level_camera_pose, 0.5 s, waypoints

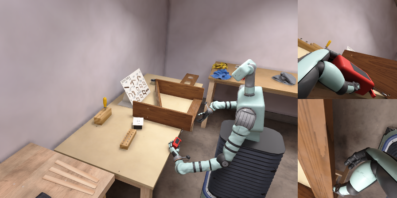R 501 1055 1623, -89 1 -46, 1 100 -1, 48, tips 13 9 104, 18 70 106, 3 70 105. L 244 1043 1233, 31 -1 95, 87 41 -28, 37, tips 12 -15 104, 17 -64 105, 3 -64 105. Base. Camera 1787, 2 47 88, 100 -4 0
R625764656411501454501600499048t500500500i500500500m500500500 L561761558531499595587541472037t500500500i500500500m500500500 B500500500

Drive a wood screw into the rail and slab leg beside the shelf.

R615763660411501454501600500048 L561761558531498595587542473022t504471491i500510499m501513496
